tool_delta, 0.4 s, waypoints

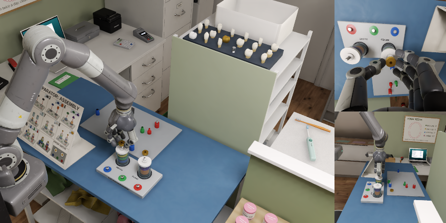R -147 1126 1171, -7 100 4, -82 -8 56, 25, tips 0 -24 174, 30 21 177, 0 25 178, -30 19 177. Base. Camera 1274, 3 63 78, 100 -4 0

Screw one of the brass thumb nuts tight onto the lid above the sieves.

R500499510505500500486t500504499i500500500m500494498r500500500 B500500500
